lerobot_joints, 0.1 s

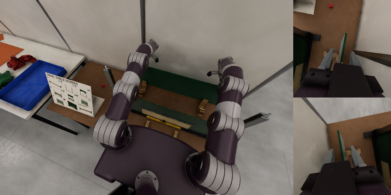R joints 3 81 -13 47 150 -67 -81, 635 -324 1019, -2 -46 -89, -100 0 2, 52. L joints 3 79 -10 46 150 -67 -81, 634 324 1020, -2 46 -89, 100 1 -2, 52. Torso joints 829. Base. Camera 8 24 1689, 47 18 -87, 35 -93 0
{"right_j1.pos": 3.3, "right_j2.pos": 81.1, "right_j3.pos": -12.8, "right_j4.pos": 46.8, "right_j5.pos": 150.4, "right_j6.pos": -67.2, "right_j7.pos": -81.2, "right_grip.pos": 55, "left_j1.pos": 3.3, "left_j2.pos": 79.1, "left_j3.pos": -9.5, "left_j4.pos": 46.0, "left_j5.pos": 150.1, "left_j6.pos": -67.0, "left_j7.pos": -80.6, "left_grip.pos": 55, "t1.pos": 829.3, "forward.pos": 0.0, "left.pos": 0.0, "turn_left.pos": 0.0}

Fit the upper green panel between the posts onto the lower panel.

{"right_j1.pos": 3.3, "right_j2.pos": 83.1, "right_j3.pos": -11.9, "right_j4.pos": 46.0, "right_j5.pos": 149.8, "right_j6.pos": -65.2, "right_j7.pos": -80.0, "right_grip.pos": 55, "left_j1.pos": 3.3, "left_j2.pos": 81.1, "left_j3.pos": -8.7, "left_j4.pos": 45.0, "left_j5.pos": 149.7, "left_j6.pos": -65.1, "left_j7.pos": -79.5, "left_grip.pos": 55, "t1.pos": 829.5, "forward.pos": -0.1, "left.pos": 0.0, "turn_left.pos": 0.0}
